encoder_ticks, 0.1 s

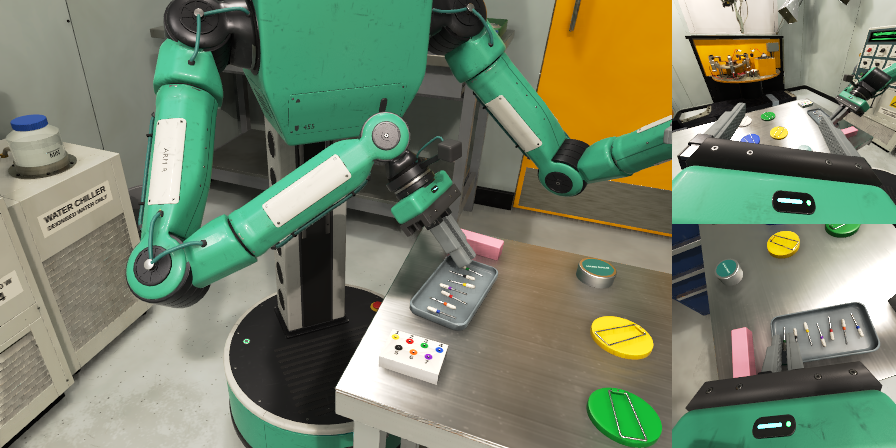R joints 42 19 -63 128 -159 90 44, 489 43 878, 57 39 -72, 57 -83 0, 8. L joints 29 33 13 96 110 -87 120, 601 335 1060, 30 -95 -7, -94 -28 -20, 110. Torso joints 572. Camera 984 -355 1295, -80 31 -51, 37 93 0
2530,2268,1337,3499,242,3067,2546,8,2379,2421,2197,3139,3297,1058,3408,110,572

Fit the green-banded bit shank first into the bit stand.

2525,2268,1332,3495,234,3060,2546,9,2379,2421,2197,3139,3297,1058,3408,110,572
